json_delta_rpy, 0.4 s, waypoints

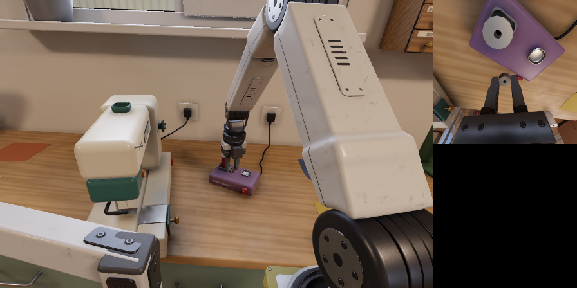R 568 126 954, -1 0 -100, 33 -94 0, 19. Camera -46 155 1348, 89 3 -46, 6 -100 3

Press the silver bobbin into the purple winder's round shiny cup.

{"arm": {"position": {"x": 35.3, "y": -49.3, "z": 5.4}, "rotation": {"roll": -0.1, "pitch": -0.4, "yaw": -10.9}, "grip": 0.00}}
